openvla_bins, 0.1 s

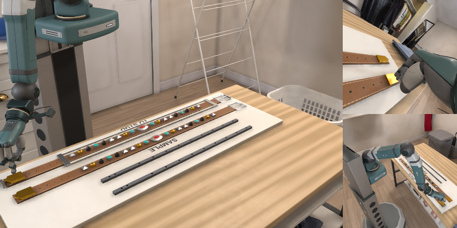R -446 155 1002, 2 99 16, -19 16 -97, 0, tips 21 44 80, 17 48 125, 6 43 74. Base. Camera 1382, 0 -88 -47

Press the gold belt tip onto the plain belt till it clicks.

128 132 130 128 128 128 0 128 128 128 128 128 128 128 128 128 128 128 128
